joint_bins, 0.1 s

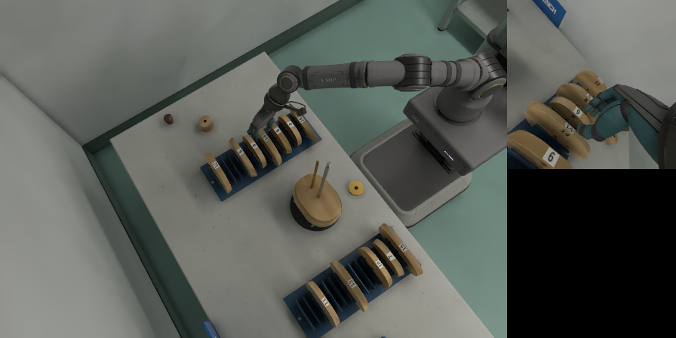R joints 15 59 -33 57 -115 -48 118, 626 -266 157, 2 0 -100, 100 -1 2, 26, tips 13 20 104, 18 58 105, 3 59 105. Torso joints 484. Base. Camera 898 231 1302, -15 -33 -93, -84 54 -6

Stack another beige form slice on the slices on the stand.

129 129 128 126 128 127 128 80 128 128 128 128 128 128 128 128 128 128 128 128 128
